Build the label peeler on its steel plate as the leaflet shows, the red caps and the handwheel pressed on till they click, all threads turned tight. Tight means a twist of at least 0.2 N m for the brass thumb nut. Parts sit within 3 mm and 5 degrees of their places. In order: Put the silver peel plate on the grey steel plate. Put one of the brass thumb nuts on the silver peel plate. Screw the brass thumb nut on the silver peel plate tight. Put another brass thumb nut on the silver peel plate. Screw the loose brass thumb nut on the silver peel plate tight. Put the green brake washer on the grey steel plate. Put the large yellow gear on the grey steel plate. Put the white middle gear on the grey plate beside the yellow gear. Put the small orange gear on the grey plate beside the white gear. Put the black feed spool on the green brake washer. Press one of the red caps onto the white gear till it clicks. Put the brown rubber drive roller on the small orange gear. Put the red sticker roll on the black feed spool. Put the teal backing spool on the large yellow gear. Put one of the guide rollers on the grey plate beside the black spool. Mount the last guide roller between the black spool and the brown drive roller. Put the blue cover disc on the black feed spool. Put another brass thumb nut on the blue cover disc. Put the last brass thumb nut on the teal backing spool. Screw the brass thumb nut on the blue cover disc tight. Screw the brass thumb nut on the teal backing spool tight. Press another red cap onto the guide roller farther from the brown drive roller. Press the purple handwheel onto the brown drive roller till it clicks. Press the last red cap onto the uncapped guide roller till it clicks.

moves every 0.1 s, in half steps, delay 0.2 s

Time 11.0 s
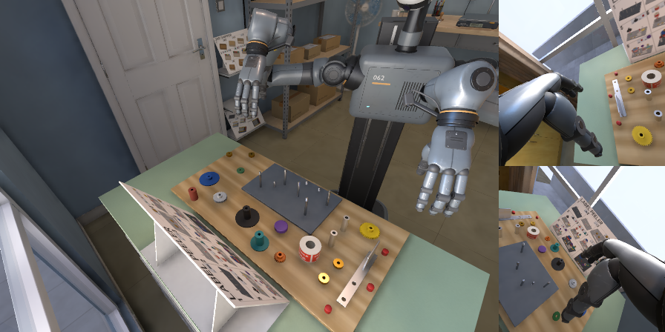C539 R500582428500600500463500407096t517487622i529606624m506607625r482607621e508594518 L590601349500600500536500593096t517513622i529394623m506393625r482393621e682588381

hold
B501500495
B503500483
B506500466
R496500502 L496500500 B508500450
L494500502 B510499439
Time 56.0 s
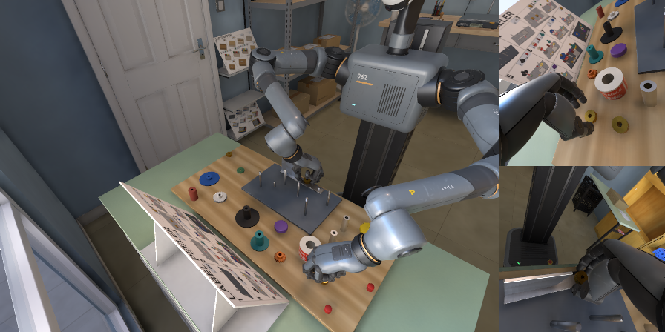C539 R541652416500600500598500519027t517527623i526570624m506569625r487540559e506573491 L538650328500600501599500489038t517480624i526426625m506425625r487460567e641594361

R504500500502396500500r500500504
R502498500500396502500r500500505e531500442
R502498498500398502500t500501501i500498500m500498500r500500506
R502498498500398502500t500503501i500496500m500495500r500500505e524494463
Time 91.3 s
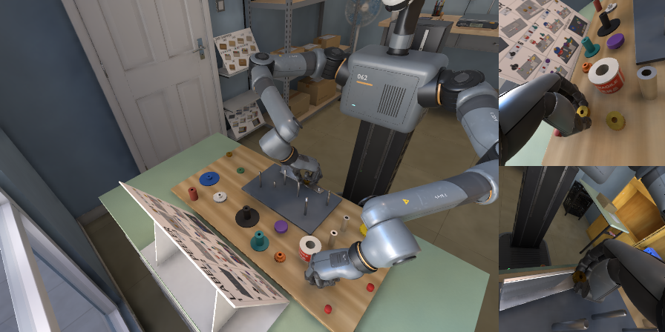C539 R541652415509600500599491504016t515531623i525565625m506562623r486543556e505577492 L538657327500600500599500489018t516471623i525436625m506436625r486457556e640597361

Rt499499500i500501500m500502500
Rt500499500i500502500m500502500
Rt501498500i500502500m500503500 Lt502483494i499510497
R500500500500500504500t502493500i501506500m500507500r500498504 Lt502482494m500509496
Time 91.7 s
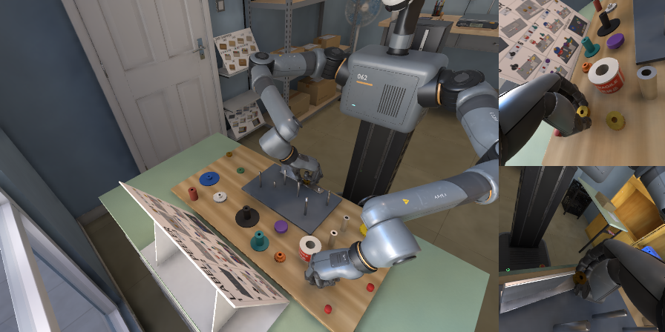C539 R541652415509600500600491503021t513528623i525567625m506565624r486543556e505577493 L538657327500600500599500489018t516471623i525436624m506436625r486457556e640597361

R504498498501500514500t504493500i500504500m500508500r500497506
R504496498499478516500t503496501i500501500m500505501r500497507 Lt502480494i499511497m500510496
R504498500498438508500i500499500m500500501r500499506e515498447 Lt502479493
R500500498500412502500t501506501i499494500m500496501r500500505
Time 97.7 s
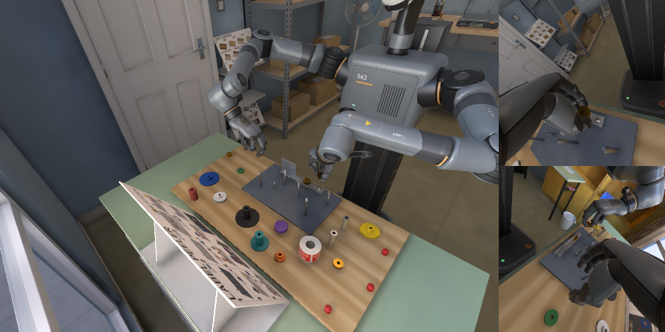C539 R494630436500600500581499441045t517516624i526578625m506578624r487541566e508565525 L551641405500600500506500400018t517471623i525436624m506437625r486457556e634594362

L500522500
L500506500
hold
hold
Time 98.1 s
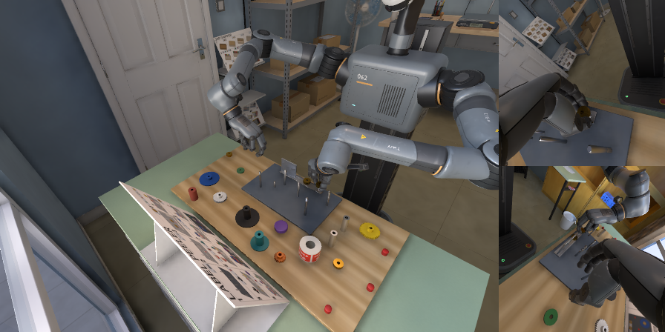C539 R494630436500600500581500441045t517516624i526578625m506578624r487541566e508565525 L551650405500600500506500400018t517471623i525436624m506437625r486457556e634599363

hold
hold
hold
L500498502
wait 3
L502502502500500502500
L502504504500500504500
hold
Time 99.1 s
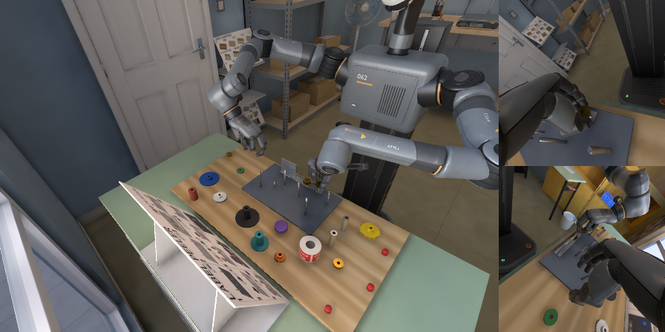C539 R494630436500600500581500442045t517516624i526578625m506578624r487541566e508565525 L551649405500600500506500400018t517471623i525436624m506437625r486457556e634599363

L500502502
L500506500
L500510500
L500512500
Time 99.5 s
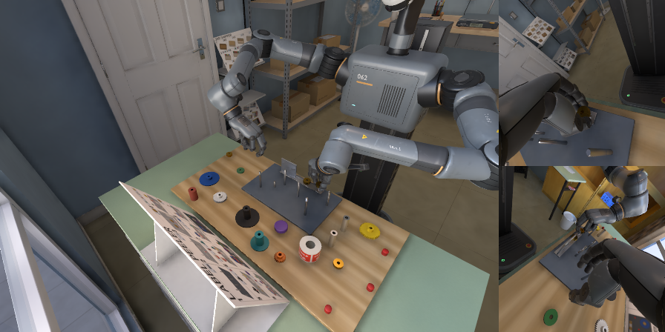C539 R494630436500600500581500442045t517516624i526578625m506578624r487541566e508565525 L551650406498600500506500400018t517471623i525436624m506437625r486457556e635599363

L502512500
hold
hold
L498502500498542498500
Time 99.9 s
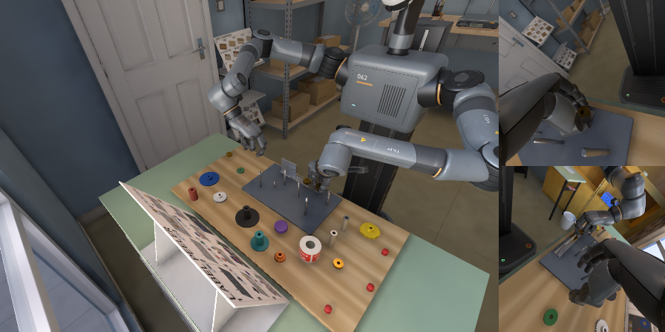C539 R494630436500600500581500442045t517516624i526578625m506578624r487541566e508565525 L551652406499600500506501400018t517471623i525436624m506437625r486457556e635600363

L498500500498586496500
L498500500500602496500e408490536
L498500500500602498500t501482494
L500500502498602500500e420462537
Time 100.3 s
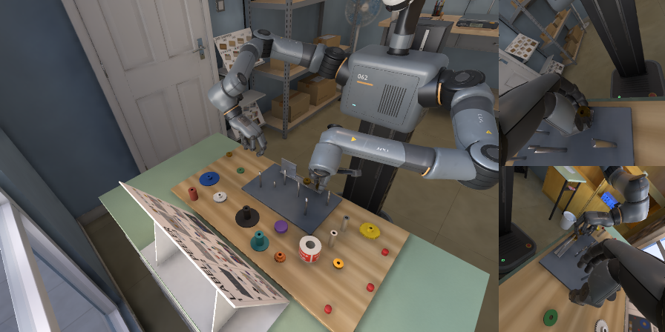C539 R495630436500600500581500442045t517516624i526578625m506578624r487541566e508565525 L551652406499600500476500403018t517471623i525436624m506437625r486457556e627600366

L500500502498604500500e426422534
L500502502498604500500t501481494m500509497e434402536
Re502494498 L500500502498602498500t501480493i499510497m500509496e440400542
L500500500500602498500e456424541
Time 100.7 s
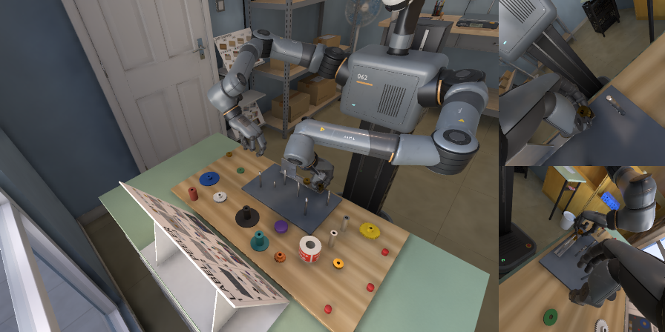C539 R494630436500600500581500442045t517516624i526578625m506578624r487541566e508565525 L551652406500600501415500447018t517471623i525436624m506437625r486457556e610591373

L500502500500596500500t500485495i500508498m500507497
L502500500500562500500t500495499i500503499m500503499
L502500500500524500500t500501500i500499500m500499500
Lt500501500
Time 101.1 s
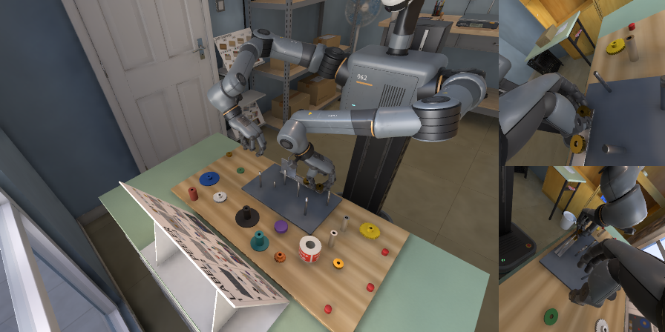C539 R494630436500600500581500441045t517516624i526578625m506578624r487541566e508564525 L551652406500600501402500519018t517471623i525436624m506437624r486457556e602576381

L500500500498494500500t500501500i500498500m500498500
L500500500498458500500t500502500i500497500m500497500e504500498
L500500500500418500500t500504500i500495500m500493500r500501502
L500500498500400500500t500504500i500495500m500494500r500501505e521506481
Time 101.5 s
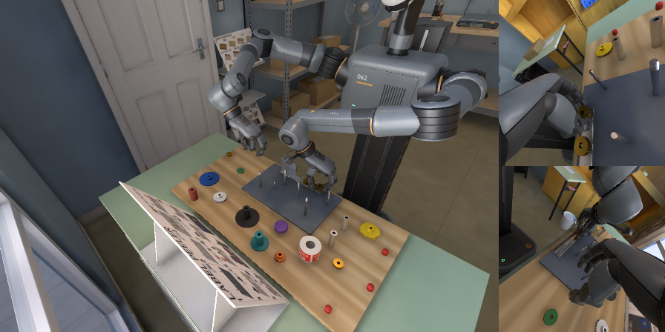C539 R494630436500600500581500442045t517516624i526578625m506578624r487541566e508564525 L551652406501600500404501527022t517473623i525434624m506436625r486457556e601576381

L502500498500396500500i500498500m500496500r500501505
L502498500500396502500t500501500i500499500m500499500r500501505e542500463
L502498500502396502500r500501505
L502498500502396500500r500501505e560490458
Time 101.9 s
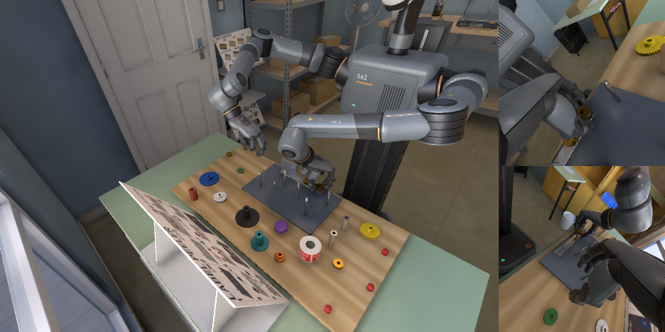C539 R494630436500600500581500441045t517516624i526578625m506578624r487541566e508564525 L551652406501600499408500461031t517477623i526429624m506429625r487458560e605577377

L502500498502398500500t500497500i500502500m500503500r500501504
L500500498500398502500t500495500i500504500m500505500e576480461
L502498500500404502500m500505500
L502496502502440502500t500496500i500504500m500505500
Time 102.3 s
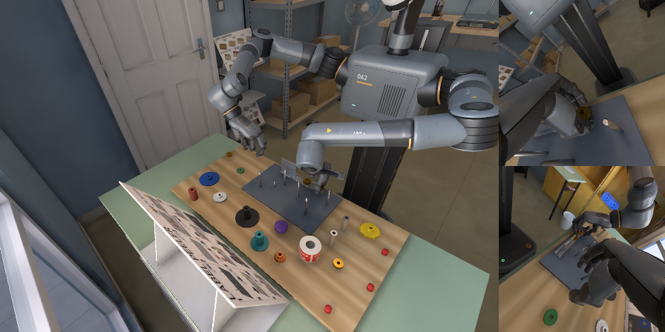C539 R494630436500600500581500442045t517516624i526578625m506578624r487541566e508564525 L551652406501600500461500408031t517477623i526430624m506430625r487459566e618575368

L500498502502478502500t500497500i500504500m500501500
Lt500497500i500504500
Lt501490498i500504499m500506498r500500499
L500500500500506500500t502481494i499508497m500510496r500500497e494498502
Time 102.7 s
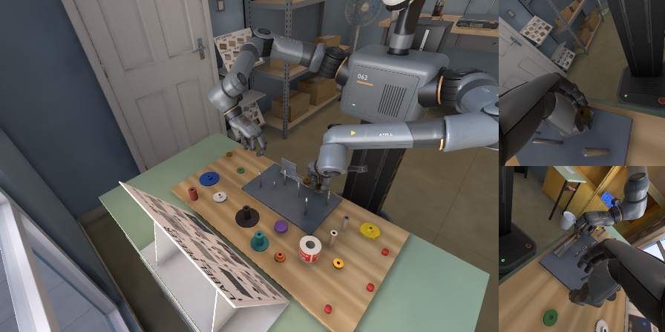C539 R495630436500600500581500442045t517516624i526578625m506578624r487541566e508564525 L551652406500600500506500400022t517473623i525434625m506434625r487460567e628572364

L500500500500542500500t502474491i499512496m500513495e467510512
L498500500500582500500t502478492i499511497m500511496r500500497
L498500502500600500500t502477492i499512496m500512495r500500497e426522534
L498498502500602500500t502476491i499513496m500513495r500500497
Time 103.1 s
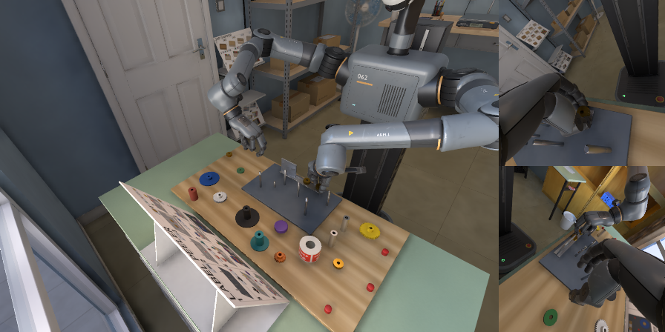C539 R495630436500600500581500442045t517516624i526578625m506578624r487541566e508564525 L551652405500600500494500400018t517470623i525435624m506436624r487460564e625573365

L498498502500602500500m500512495r500500497e429508544
L500500502498602500500t502478493i499511497m500511496r500500497
L500500502498604500500t502480493m500510496
L500498504498604500500t502481494i499509497r500499497e460494534
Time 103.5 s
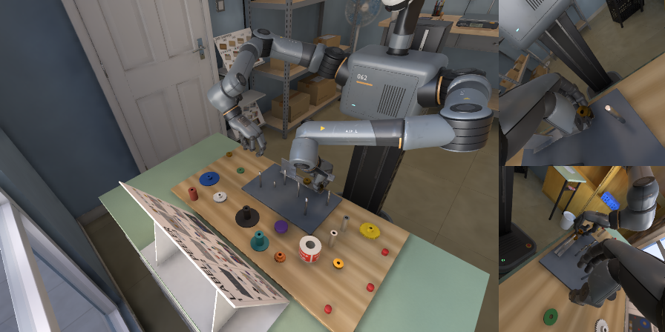C539 R494630436500600500581500441045t517516624i526578625m506578624r487541566e508564525 L551652405500600501427501431018t517470623i525436624m506436624r487460561e610577373

L500500504498602500500t501483495i499508498m500509497
L500500502498596500500t501488497i500506499m500506498e481486519
L500498502498562500500t500496499i500502499m500502499r500501501
L500500502500524500500t499500500i500499500m500499500
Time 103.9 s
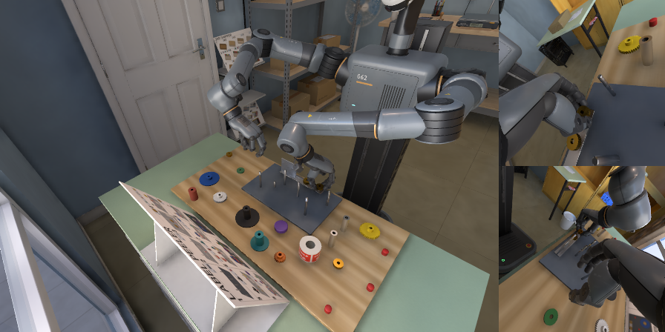C539 R494630436500600500581500442045t517516624i526578625m506578624r487541566e508564525 L551652406500600501400500501018t517470623i525435624m506436624r487459558e602577380

L500500502500506500500t500501500
L500500500500494500500t499501500i500499500m500498500r500500501
L502500500498458500500t500502500i500498500m500498500
L502500500498418500500t499505500i500495500m500495500r500500502e513512487
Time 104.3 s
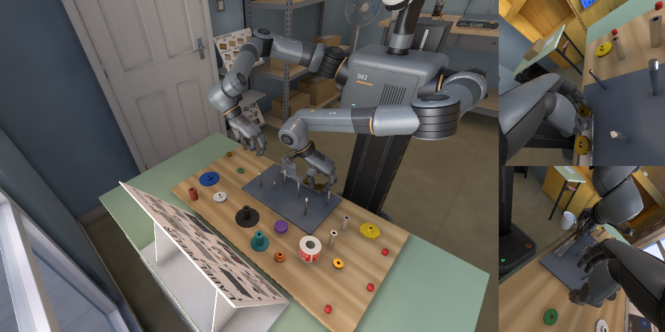C539 R494630436500600500581500441045t517516624i526578625m506578624r487541566e508564525 L551652406500600501404500529021t518472624i525434625m506435625r487460558e601575381

L500500498500400500500t499505500r500500504e519510481
L500500496502398500500i500498500r500500506
L502500498502398500500t500501500r500500505e540500466
L502498498500396500500r500500504
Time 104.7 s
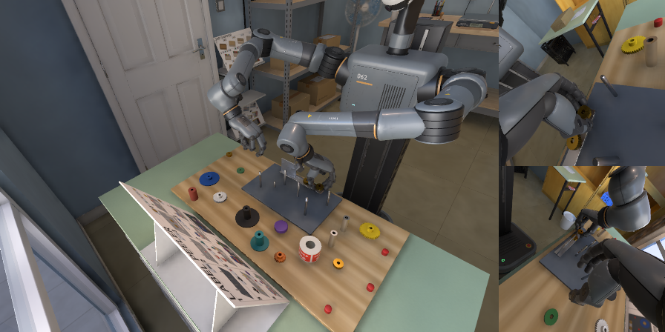C539 R494630436500600500581500441045t517516624i526578625m506578624r487541566e508564525 L551652406500600500402500479029t517476624i526430625m506431625r487460560e603577379

L502498498500396502500e564488456
L502500500500396502500t500496500i500503500m500503500
L502500500502398500500t500494500i500505500m500506500e580480461
L502498500502404500500
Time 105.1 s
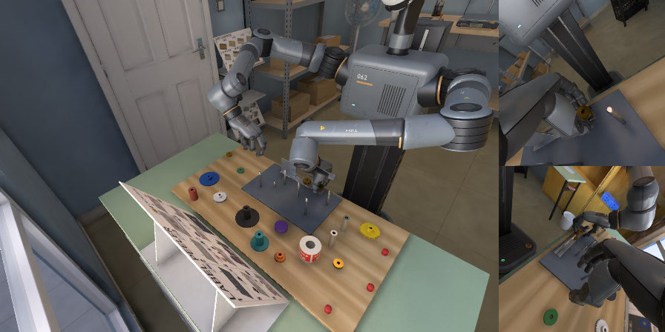C539 R494630436500600500581500441045t517516624i526578625m506578624r487541566e508564525 L551652406500600500444500417031t517477624i526429625m506429625r487460566e614576371

L502496500502440502500t500495500i500505500m500505500
L502498500502478502500t501494498i500503499m500503498
Lt502481494i499509497m500509496r500500498
Lt504471488i499514495m500514493r500500497
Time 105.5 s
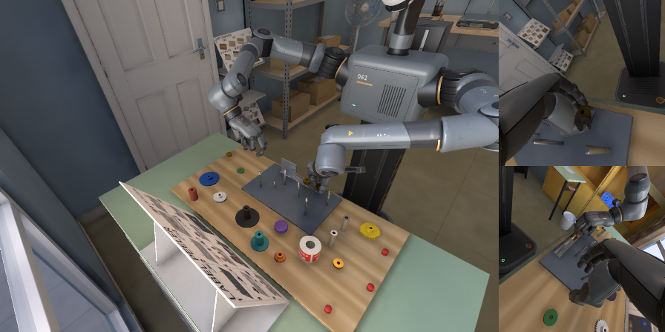C539 R495630436500600500581500442045t517516624i526578625m506578624r487541566e508564525 L551652406501600500505500400022t516473624i525434625m506435625r487460566e628573364

L500500500500508500500t503474490i499513496m500512495
L500498502498542500500t503474491i499514496m500513495r500500497e465510512
L500498502498580500500r500500497e433516526
L500500502500600500500t503476491i499513496m500512495
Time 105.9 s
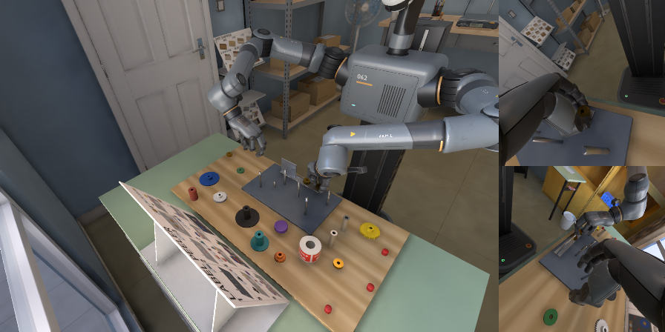C539 R494630436500600500581500442045t517516624i526578625m506578624r487541566e508564525 L551652405501600501505501400018t517470623i525435624m506436624r487460564e628573364

L500500502500604500500t503478493i499511497m500510496r500500497e426516540
L500500502500602500500t502481494i499510497m500508497
L500500502498602500500t502483495i499509498r500499497e438502544
L500500502498604500500t501485495i499508497m500507497
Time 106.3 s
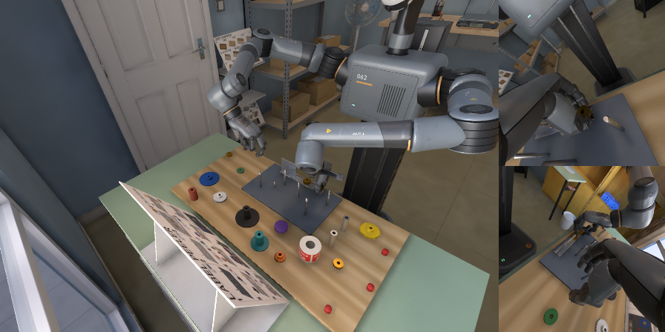C539 R494630436500600500581500441045t517516624i526578625m506578624r487541566e508564525 L551652406500600501441500419018t517470623i525435624m506437624r487460561e614577371

L500500502498604500500t501486496i499508498m500506498r500499498
L500500500498604500500t500486496i499507498r500499499e473490526
L500500500498596500500t500489497i500506498m500505498e477474523
L500500500498560500500t500496499i500502499m500502499
